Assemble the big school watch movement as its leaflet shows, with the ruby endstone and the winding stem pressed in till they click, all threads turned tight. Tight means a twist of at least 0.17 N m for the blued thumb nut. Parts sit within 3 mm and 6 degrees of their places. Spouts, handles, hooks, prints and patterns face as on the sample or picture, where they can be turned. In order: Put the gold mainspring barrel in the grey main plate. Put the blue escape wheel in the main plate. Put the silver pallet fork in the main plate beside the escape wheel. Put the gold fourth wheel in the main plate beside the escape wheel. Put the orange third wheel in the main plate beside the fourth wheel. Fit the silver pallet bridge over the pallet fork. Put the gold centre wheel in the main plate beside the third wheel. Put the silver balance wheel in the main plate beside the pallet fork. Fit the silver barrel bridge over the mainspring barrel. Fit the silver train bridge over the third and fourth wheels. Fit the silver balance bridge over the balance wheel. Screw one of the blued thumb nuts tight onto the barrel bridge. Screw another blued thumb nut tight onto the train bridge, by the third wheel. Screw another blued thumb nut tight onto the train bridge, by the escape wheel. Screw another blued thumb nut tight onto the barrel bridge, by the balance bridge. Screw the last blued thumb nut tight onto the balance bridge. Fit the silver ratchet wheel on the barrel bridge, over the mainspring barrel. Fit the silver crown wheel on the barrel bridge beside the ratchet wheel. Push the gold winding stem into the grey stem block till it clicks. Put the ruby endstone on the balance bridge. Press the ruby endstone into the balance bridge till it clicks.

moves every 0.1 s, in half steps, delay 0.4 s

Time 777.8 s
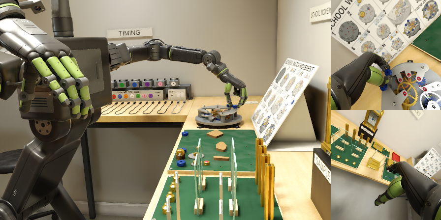C512 R454524366499600500594501465096t515488623i521606624m504606625r487607622l472604602e374525375 L570571571499600501413499549017t517471625i524439626m506439626r490457557l479458551e484511618

L499498502498586499500
L497498500501590498500
L497498500501596498500e578502416
L499498502500594500500
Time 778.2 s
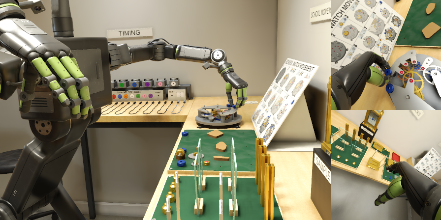C512 R454524366499600500594501465096t515488623i521606624m504606625r487607622l472604602e374525375 L570571571499600501445498584016t516470624i524439626m506439626r490457556l478458551e489510615

L497498500502560501500
L497498500502522501500
hold
hold
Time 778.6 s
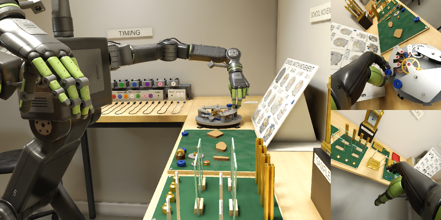C512 R454524366499600500594501465096t515488623i521606624m504606625r487607622l472604602e374525375 L569571571500600501509499600016t516470624i525439626m506439626r490457556l478458551e503510602

L499498502502490501500t499493498i498506498
L499498502502476501500t500498500i499502500m500501500
L497498503500446500500t500501500i500499500m500499500
L499498502500418500500t501503500i501497500m500497500
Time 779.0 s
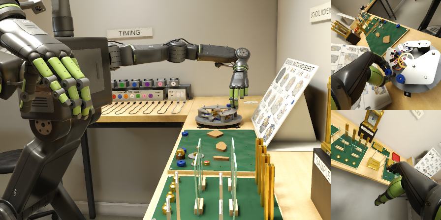C512 R454524366499600500594501465096t515488623i521606624m504606625r487607622l472604602e374525376 L569571571499600500535500594016t516470624i525439625m506439626r490457556l478458551e509512593

L497498503500408500500t501503500i500496500m500496500e426488579
L499498502500410500500
L497498500498414499500t500499500
L497496497498420499500t500499500i500498500m500498500r500500501l500500501
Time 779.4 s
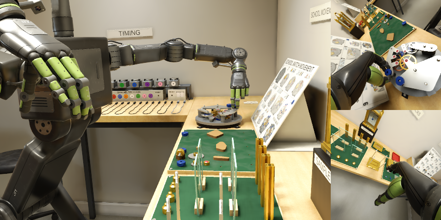C512 R454525366499600500594501465096t515488623i521606624m504606625r487607622l472604602e374525376 L569571571499600501506499600019t516472625i524438626m506437626r490457556l478458551e501511604

L497496497498424499500t499499500r500500503l501502504
L498498499500428500500i500499500r500501503l500501503
L499498502500430500500m500500499r500502507l501502505
L499498502500432500500l500500503
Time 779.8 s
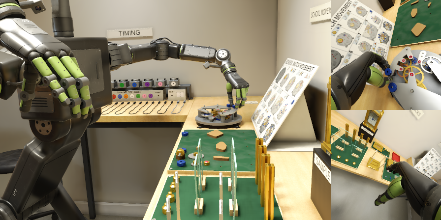C512 R454524366499600500594501465096t515488623i521606624m504606625r487607622l472604602e374525375 L570571571499600501450498587025t516474625i524434626m506434626r490457556l478458551e490510614

L500498500500430500500r500500504l500500503
L500498500500424500500r500500502l500500502
L500498500500418500500i499501500r500500502
L502498501500410500500
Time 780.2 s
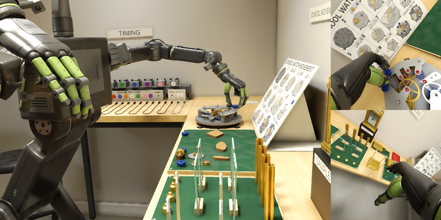C512 R454524366499600500594501465096t515488623i521606624m504606625r487607622l472604602e374525375 L570571571500600501412499548025t516473625i524433626m506433626r490459560l478460555e483511619

L500498500500402500500l501500501
L500498500500396500500
L502500501500394500500
L500500500500394500500l500501501
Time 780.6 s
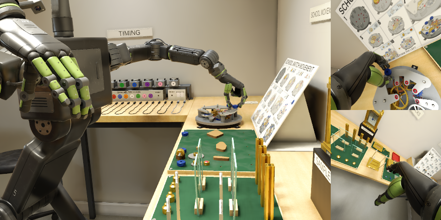C512 R454524366499600500594501465096t515488623i521606624m504606625r487607622l472604602e374525375 L570571571500600501400500494025t516473625i524433626m506433625r490459565l478460558e486510617

L497500500500392503500e564488421
L499498502500394503500
L499496502500394500500e551502421
L496500502499394502500
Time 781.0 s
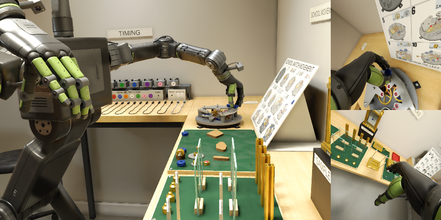C512 R454524366499600500594501465096t515488623i521606624m504606625r487607622l472604602e374525375 L570570571501600500431501427024t516473625i523434626m506433625r490459566l479460559e498507607

L496500502499394502500e538512425
L497500500499394502500e530510424
L499498502500398500500e529512423
L500498503500432500500
